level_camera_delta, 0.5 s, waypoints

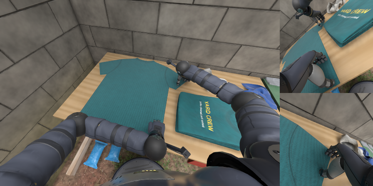R 302 572 554, 0 100 0, 73 0 68, 55, tips 16 15 125, 21 84 126, 4 86 125, -12 85 122, -27 87 109. L 92 571 168, 0 100 0, -28 0 -96, 69, tips 15 -5 124, 21 -89 126, 4 -89 125, -12 -90 122, -28 -92 108. Base. Head -10 52. Camera 1388, 0 79 62, 100 0 0

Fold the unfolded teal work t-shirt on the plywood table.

R500500500500500500483t500507499i500491499m500489500r500486500l500487500 L500500500t500500500i500500500m500500500r500500500l500500500 B500500500
